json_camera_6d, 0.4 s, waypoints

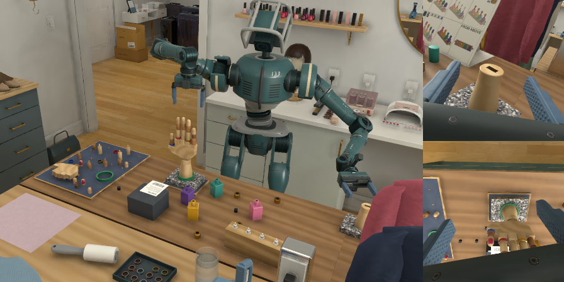R -100 -165 1758, -3 89 45, 97 13 -18, 110. L 558 196 1510, 5 47 -88, -100 0 -6, 86. Base. Camera 960, 3 -89 -45
{"right": {"position": [-0.100, -0.165, 1.758], "rotation": [0.222, -0.429, 0.876, 0.975, 0.127, -0.185], "gripper": 0.110}, "left": {"position": [0.558, 0.196, 1.510], "rotation": [0.029, -0.880, -0.474, -0.998, -0.003, -0.055], "gripper": 0.086}, "base": [0.000, 0.000, 0.000]}

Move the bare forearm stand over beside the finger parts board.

{"right": {"position": [-0.100, -0.165, 1.758], "rotation": [0.222, -0.429, 0.876, 0.975, 0.127, -0.184], "gripper": 0.110}, "left": {"position": [0.559, 0.224, 1.501], "rotation": [0.024, -0.877, -0.479, -0.999, -0.001, -0.049], "gripper": 0.068}, "base": [0.000, 0.000, 0.000]}
